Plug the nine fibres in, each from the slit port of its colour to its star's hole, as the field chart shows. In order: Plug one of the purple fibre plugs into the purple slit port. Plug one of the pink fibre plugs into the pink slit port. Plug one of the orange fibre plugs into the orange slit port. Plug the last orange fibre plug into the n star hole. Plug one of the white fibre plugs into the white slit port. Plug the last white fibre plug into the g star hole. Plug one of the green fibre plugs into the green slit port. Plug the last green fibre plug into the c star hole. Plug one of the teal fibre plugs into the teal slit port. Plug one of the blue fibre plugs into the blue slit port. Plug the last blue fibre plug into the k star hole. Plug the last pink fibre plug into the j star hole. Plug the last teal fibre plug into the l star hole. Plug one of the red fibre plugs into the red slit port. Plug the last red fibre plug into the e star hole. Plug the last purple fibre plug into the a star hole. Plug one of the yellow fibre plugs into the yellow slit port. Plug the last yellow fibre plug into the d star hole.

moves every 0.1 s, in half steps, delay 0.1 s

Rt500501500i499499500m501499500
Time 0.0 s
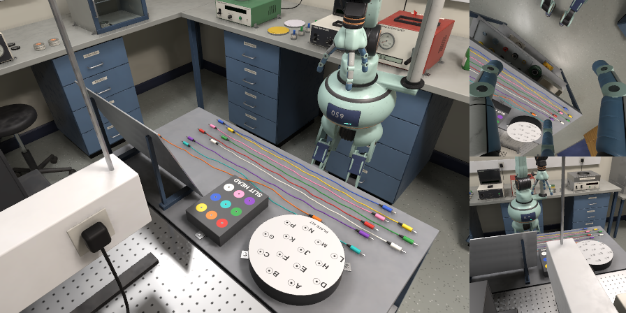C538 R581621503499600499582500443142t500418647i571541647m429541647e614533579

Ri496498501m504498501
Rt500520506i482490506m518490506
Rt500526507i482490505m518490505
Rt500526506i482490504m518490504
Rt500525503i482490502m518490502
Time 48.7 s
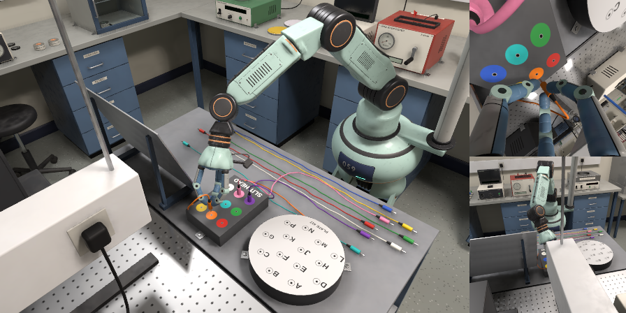C538 R476665411481580443479440423014t500477647i510501643m488500644e559577479

R508516504495500504500
R505514504
R500508500
R496508498
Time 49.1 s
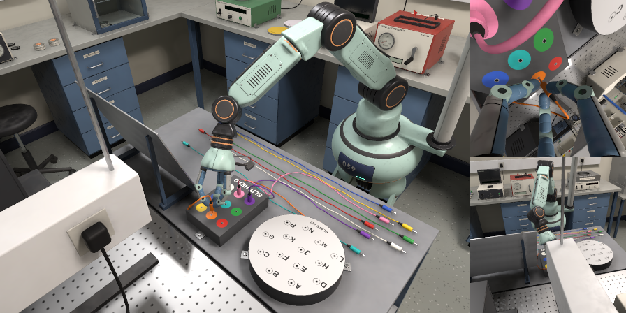C538 R477667412480578441480438424014t500477647i510501643m488500644e559576480

R495506496
R498506497
R498504497
R500506500
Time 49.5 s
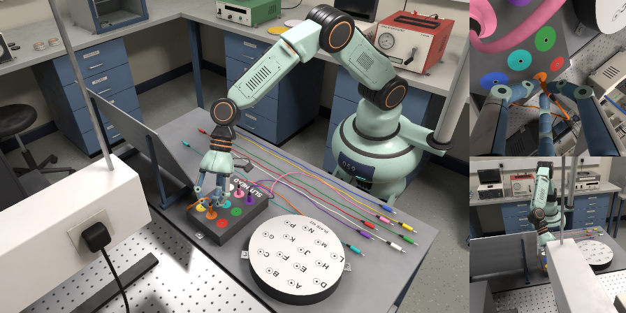C538 R476669411480578441480438424014t500477647i510501643m488501644e558578479

R501508502
R502512503
R501512502
R500510500
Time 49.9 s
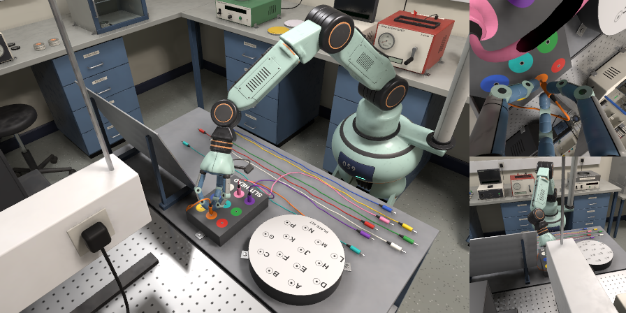C538 R476670412480578441480438424014t500477647i510501643m489501644e557578479

R500506500
hold
hold
Ri504503499m498503499
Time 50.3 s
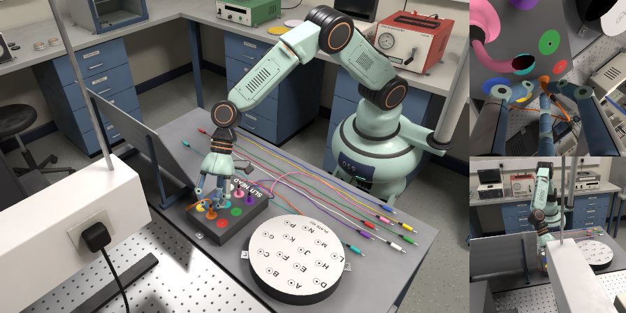C538 R476670412480578441480438424014t500477647i510501643m489501644e557578479

Ri507504499m493504499
Ri507504499m493504499
Ri507504499m492503499
Rt500499500i508505500m492504500
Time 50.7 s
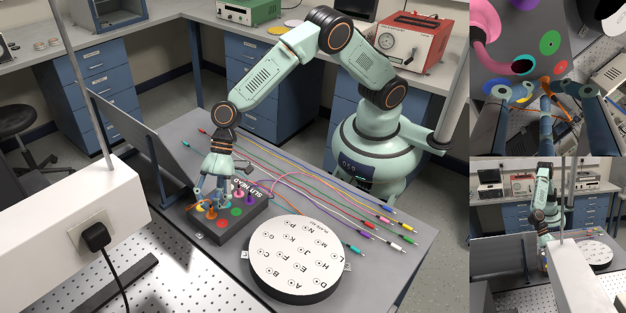C538 R476671412480578441480438424021t500478646i516505642m483505643e557578479

Rm495503501
Rt500498500i504502501
hold
Rt500497501
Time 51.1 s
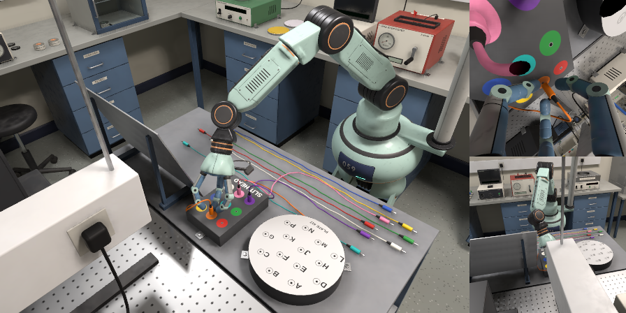C538 R476671412480578441480438424031t500478646i523509642m477508644e557578479

Rt500497502m501500500
Rt500496502
Rt500496503
R500502497503500498500t500499500i500505504m501504503
R500500493520500490500m501504503
R497498490538500485500m502503503
R493494487549500482500i498500501
